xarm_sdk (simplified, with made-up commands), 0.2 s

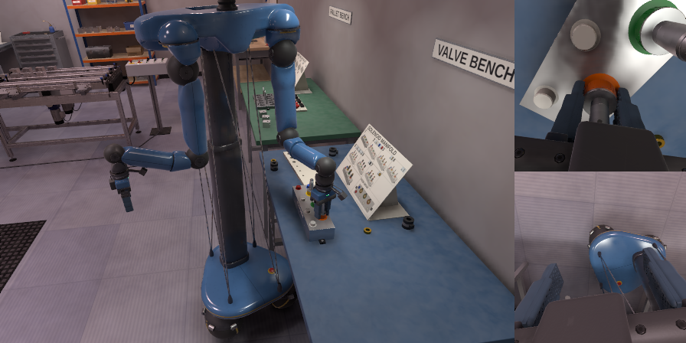R 43 -513 153, 0 0 -100, -99 12 0, 94. L 452 165 78, 0 0 -100, -5 100 0, 36. Base. Camera 1294 -594 959, -75 41 -52, 50 87 -3
right.set_servo_cartesian([43.2, -513.2, 152.5, 179.8, 0.0, -96.8])
right.set_gripper_position(850)
left.set_servo_cartesian([452.1, 165.3, 77.6, -179.9, 0.0, -177.2])
left.set_gripper_position(324)
base.move(0.0, 0.0, 0.0)

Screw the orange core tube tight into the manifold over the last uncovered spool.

right.set_servo_cartesian([43.2, -513.4, 152.3, 179.8, 0.1, -96.8])
left.set_servo_cartesian([453.0, 165.0, 79.6, -179.9, 0.0, -176.9])
left.set_gripper_position(460)
